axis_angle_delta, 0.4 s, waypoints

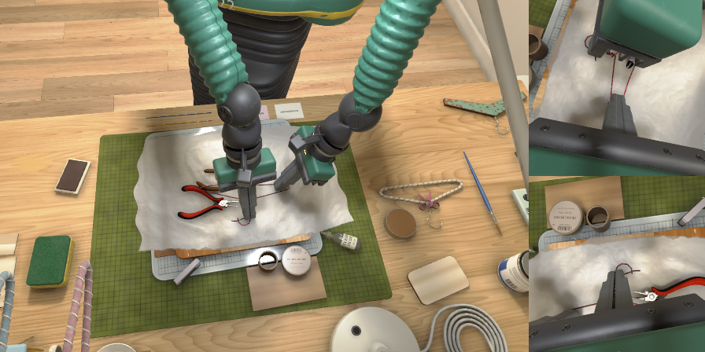R 549 177 788, 28 19 -94, 56 -83 0, 1. L 465 225 788, 21 -37 -91, -87 -49 0, 0. Camera 844 244 1515, -47 -7 -88, -29 96 7

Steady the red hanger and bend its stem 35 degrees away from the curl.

right position: -0.2 0.2 0.0; rotation: 0.00 0.08 1.00 15.4; gripper: 0.0
left position: 0.0 0.0 -0.2; rotation: 0.93 0.28 0.24 0.2; gripper: 0.0
